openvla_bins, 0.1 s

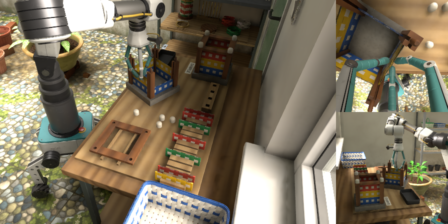R -112 -148 1042, -2 73 68, -74 45 -50, 13, tips 0 -13 199, 10 7 199, -11 7 200. Base. Camera 1481, 5 -75 -67

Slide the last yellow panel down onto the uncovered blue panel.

129 124 124 128 128 128 19 128 128 128 128 128 128 128 128 128 128 128 128
